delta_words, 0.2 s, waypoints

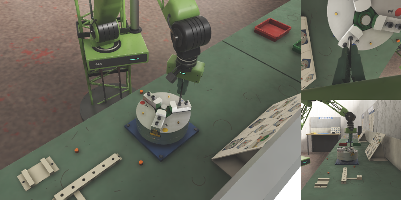R 125 651 664, 0 100 0, -91 0 40, 5. Base. Camera 838, 2 72 70, 100 -2 0

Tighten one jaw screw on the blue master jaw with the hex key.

R right 2 cw 20 close 5 B500500500
